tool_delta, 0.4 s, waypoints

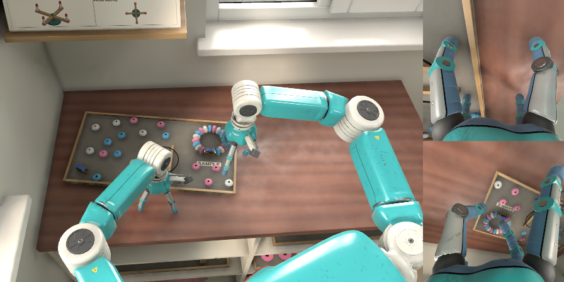R 110 895 598, 0 100 0, -90 0 43, 32, tips 0 -23 124, 91 0 113, 0 22 123, -97 0 108. L -114 1062 537, 0 100 1, 66 1 -75, 126, tips 0 73 123, 73 0 123, 0 -73 123, -73 0 123. Base. Camera 1080, 3 82 57, 100 -4 0

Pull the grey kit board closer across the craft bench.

R498501499500500505500t500500500i503500497m500500500r500500500 L498503501500500500500t500499500i500500500m500501500r500500500 B500500499
